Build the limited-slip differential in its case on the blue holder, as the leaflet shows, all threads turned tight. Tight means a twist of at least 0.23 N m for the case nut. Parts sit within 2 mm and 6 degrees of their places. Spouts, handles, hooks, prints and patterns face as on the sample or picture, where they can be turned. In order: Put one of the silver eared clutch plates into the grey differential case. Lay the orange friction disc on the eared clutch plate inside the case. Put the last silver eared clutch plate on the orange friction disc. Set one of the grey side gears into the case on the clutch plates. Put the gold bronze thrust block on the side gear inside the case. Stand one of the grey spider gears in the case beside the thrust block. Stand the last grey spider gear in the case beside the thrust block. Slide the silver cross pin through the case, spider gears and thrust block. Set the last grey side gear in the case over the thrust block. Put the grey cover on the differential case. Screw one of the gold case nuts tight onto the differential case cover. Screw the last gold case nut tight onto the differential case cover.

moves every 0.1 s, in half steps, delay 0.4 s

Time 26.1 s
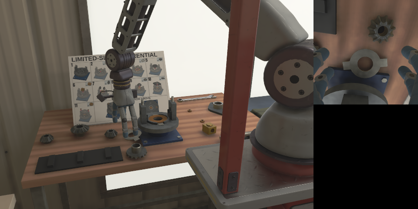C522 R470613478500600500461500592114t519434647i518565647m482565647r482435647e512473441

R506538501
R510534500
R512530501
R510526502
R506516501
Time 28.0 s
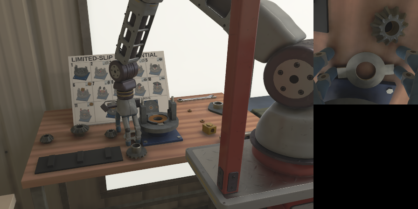C522 R472622479500600500460500592095t519444648i518555648m482556647r482443647e510479445

Rt500493499i500511498m500506499r500495499
Rt500493498i500515497m500509498r500491498
Ri500513498m500510498r500490498
Ri500505499m500507498r500493498
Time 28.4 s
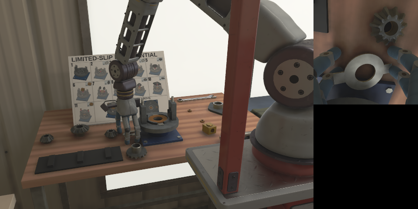C522 R472622479500600500460500592073t519453648i518542649m482546648r482453648e510479445

Ri500499500m500502500
Rm500498500
Ri500499500m500497501r500502501
Rr500504501
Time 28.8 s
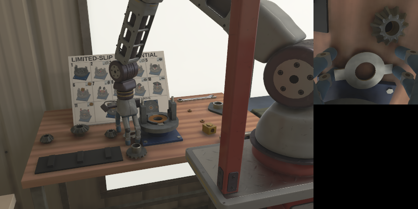C522 R472623478500600500460500592092t519447647i518555646m482555646r482445646e510479445

R497500497500504500500m500497501
R495500493500508500500r500504501
R494500490500512500500r500504501
R494500490498512500500m500496500
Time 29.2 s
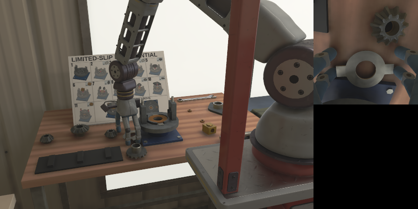C522 R472623479500600500460500592091t519446646i518554646m482555646r482443646e510479445

R494500492498510500500r500504500
R494500492500510500500m500495500
R495500493500512500500
R495500493500510500500
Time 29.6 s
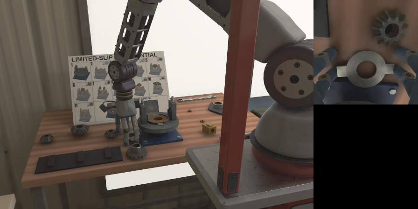C522 R471622477500600500465500594091t519446646i518554646m482556647r482445647e509479444

hold
hold
Rr500499500
Rm500499501r500498500
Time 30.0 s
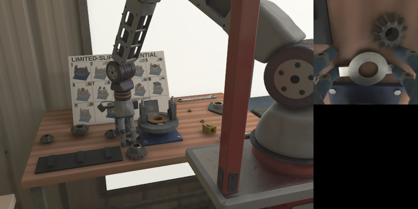C522 R470622476500600500473500596091t519446646i518554646m482553646r482447646e509479443

Rm500500501
Rt500497500i500503500m500504501r500495500
R500502500t500493500i500507500m500510500r500492500
Rt500493500i500508500m500512500r500492500
Ri500505500m500512499
Rm500505499
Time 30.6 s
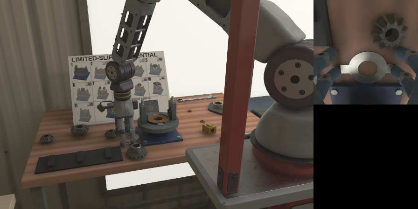C522 R470622475500600500474500596091t519446646i518554646m482551647r482447647e508479443

Rm500500499
Rm500498500
Rm500498500
R505500503
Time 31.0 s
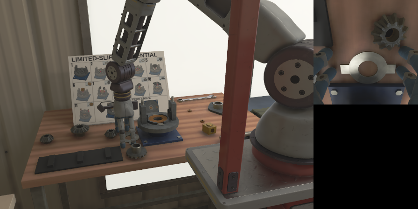C522 R470622475500600500474500596105t519439647i518561647m482562647r482439647e508479443

R513500507500502500500
R519500508
R521500509500502500500
R515502507
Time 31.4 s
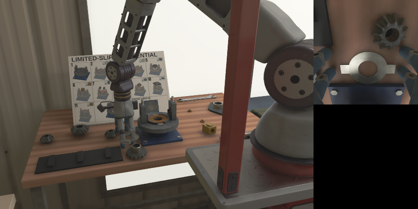C522 R470622475500600500474500596106t519439646i518561647m482562646r482439647e508479443

R507502504
hold
hold
Rt500502500i500498500m500497500r500503500
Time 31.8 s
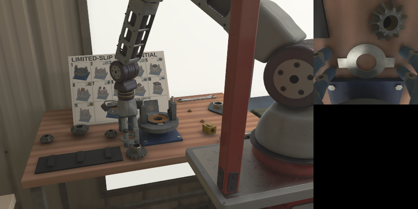C522 R474622477500600500475500597106t519439646i518561647m482562646r482439647e510478444

Rt500506500i500494500m500494500r500506500
Rt500509500i500491500m500491500r500509500
Rt500510500i500489500m500489500r500511500
Rt500508500i500488500m500488500r500512500
Rt500505500i500488500m500488500r500512500
Rt500504500i500488500m500488500r500513500
Rt500505500i500488500m500488500r500513500
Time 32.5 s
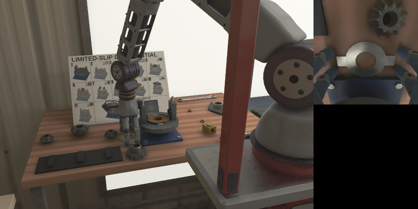C522 R474623477500600500475500597096t519444646i518556647m482557646r482443646e510478445

Rt500507500i500488500m500488500r500512500
Rt500508500i500488500m500488500r500512500
Rt500509500i500488500m500488500r500512500
Rt500510500i500489500m500490500r500511500
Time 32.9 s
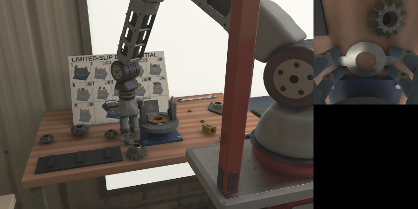C522 R474622477500600500475500597075t519452646i518544646m482543646r482456646e510478445

Rt500510500i500499500m500500499r500501500
Rt500511500i500501499m500501499r500501499
Rt500501500i500496499m500496499r500504499
Rt500503499i500489498m500488498r500510498
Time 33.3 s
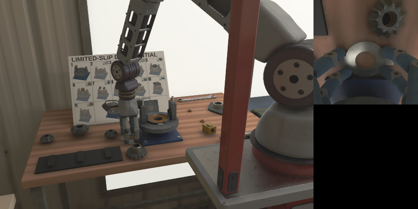C522 R474622478500600500475500597054t519462646i518532647m482532647r482467647e511478445

Rt500507498i500481496m500481496r500516497
Rt500510498i500480495m500479495r500519496
Rt500510497
Rr500520495
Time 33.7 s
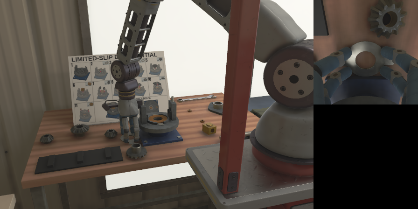C522 R474622477500600500475500597045t519471647i518532647m482532646r482468646e511478445

hold
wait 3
R498500500
R496492499
R492482498
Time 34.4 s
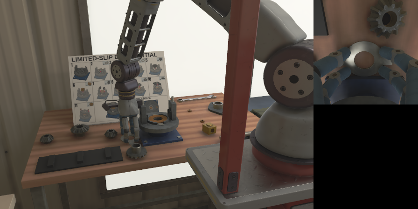C522 R474622477501600500475500597044t519469646i518529647m482530647r482466647e510478445

R490476498
R490470498
R494460499
R498442500
R500420500
R500400500
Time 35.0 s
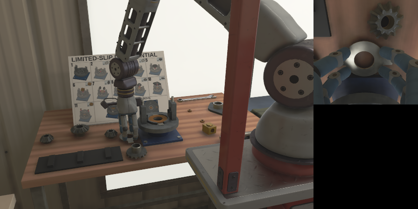C522 R473619477500600500475500597044t519469646i518529647m482529647r482466647e511476443

R502388500
R508386502
R521388505500502500500
R541398509
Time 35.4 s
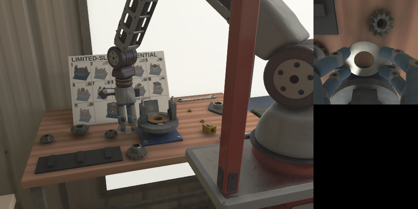C522 R472608477500600500475500597044t519469646i518529647m482529647r482466647e515469439

R568420516
R588448520498502500500
R601484523
R598518520
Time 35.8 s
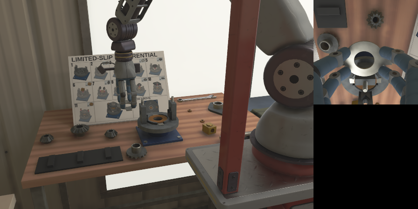C522 R474586477500600500475500597044t519469646i518529647m482529647r482466647e525457431

R575560515
R545590510
R520606504
R508598502
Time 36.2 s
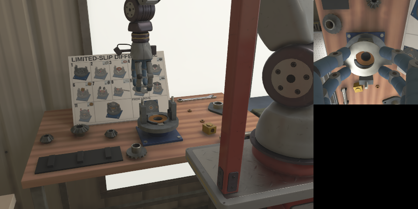C522 R490574481499600499476500597044t519469646i518529647m482529647r482466647e538449428

R500576500
R500550500
R498522500
R500508500
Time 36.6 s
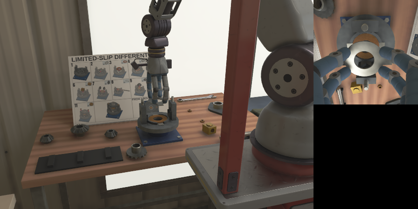C522 R501590483500600499476501597044t519469646i518529647m482529647r482466647e537453436

hold
hold
R500508502
R499516504502498500500
